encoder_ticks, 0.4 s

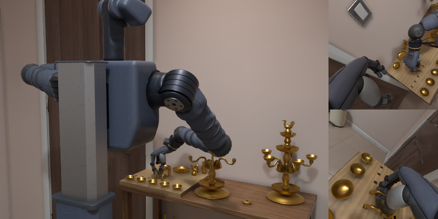R joints 48 12 -66 74 74 -58 -39, 501 79 52, -5 6 -100, 8 100 6, 3, tips 15 37 124, 24 54 126, 6 55 125, -10 41 57, -21 40 52. L joints 111 71 -98 127 -95 62 -151, 460 220 343, 0 0 -100, -86 50 0, 47, tips 15 -16 124, 24 -78 126, 7 -77 125, -10 -40 66, -22 -39 59. Torso joints 726. Base. Camera -876 -654 529, 89 45 -12, 45 -89 0
2597,2186,1301,2892,2891,1386,1601,3,15,37,124,24,54,126,6,55,125,-10,41,57,-21,40,52,3305,2856,930,3493,966,2754,334,47,15,-16,124,24,-78,126,7,-77,125,-10,-40,66,-22,-39,59,726,0,0,2048

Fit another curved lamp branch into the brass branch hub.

2615,2192,1308,2925,2890,1361,1635,0,17,52,119,22,46,123,6,48,122,-10,42,57,-21,42,51,3306,2856,930,3493,966,2754,335,47,15,-16,124,24,-78,126,7,-77,125,-10,-40,65,-22,-39,59,726,0,0,2048
